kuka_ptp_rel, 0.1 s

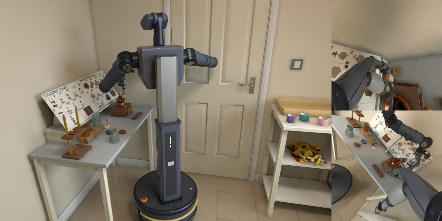R joints 61 60 -71 133 82 -58 -12, 360 -111 1047, 0 0 -100, 18 98 0, 96, tips 15 -12 123, 21 106 124, 4 106 125, -13 107 122, -28 104 102. L joints 41 29 -39 90 30 -82 33, 611 197 965, -12 0 -99, -99 1 12, 24, tips 15 -25 124, 23 -64 125, 6 -64 126, -10 -43 56, -22 -42 51. Torso joints 805. Base. Camera -1470 412 1541, 89 -26 -36, -29 -96 -3

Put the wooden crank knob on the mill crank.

L: GRIP(9.5)
